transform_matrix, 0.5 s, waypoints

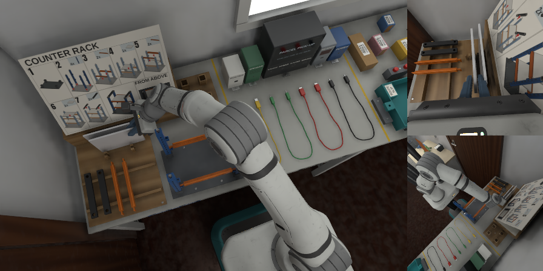R 617 363 934, 4 64 -77, 100 -6 0, 13. Camera 206 235 1894, 30 -10 -95, -35 -94 -1
matrix: 0.041 0.998 0.040 0.617 0.766 -0.057 0.640 0.363 0.641 0.004 -0.767 0.934; gripper: 0.013

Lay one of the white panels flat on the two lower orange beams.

matrix: 0.042 0.998 0.040 0.617 0.766 -0.058 0.640 0.363 0.641 0.004 -0.767 0.936; gripper: 0.000
